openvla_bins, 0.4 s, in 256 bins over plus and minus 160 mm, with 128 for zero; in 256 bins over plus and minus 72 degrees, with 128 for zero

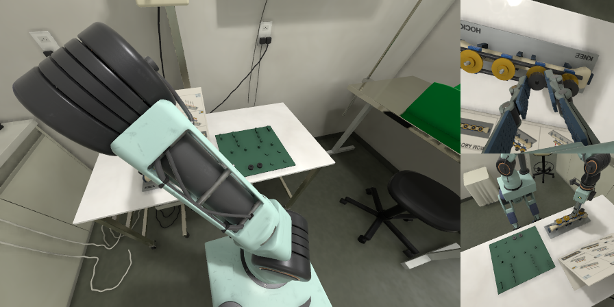R -283 24 663, 0 64 77, -73 53 -43, 27. Base. Camera 1421, 0 -65 -76

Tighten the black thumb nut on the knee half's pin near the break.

128 128 128 128 130 130 68 128 128 128
